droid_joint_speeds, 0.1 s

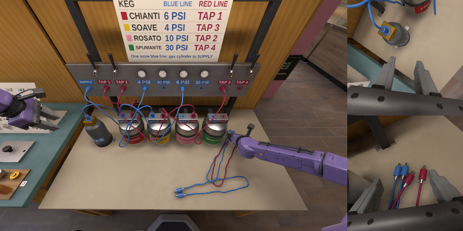R joints 83 65 58 104 -6 55 92, 576 -372 68, 74 -20 -64, -27 -96 0, 90. L joints 98 97 96 107 67 102 -90, 454 476 330, 31 -15 -94, -90 -37 -24, 38. Torso joints 764. Base. Head 1 48. Camera 129 1 738, 67 1 -74, 1 -100 0

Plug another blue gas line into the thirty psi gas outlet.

[-0.07, -0.29, 0.04, -0.29, 0.38, 0.45, 0.11, 0.00, 0.00, 0.00, 0.00, 0.01, 0.00, 0.00, 0.00, 0.59, 0.000, 0.000, 0.000, 0.00, 0.00, 0.00]
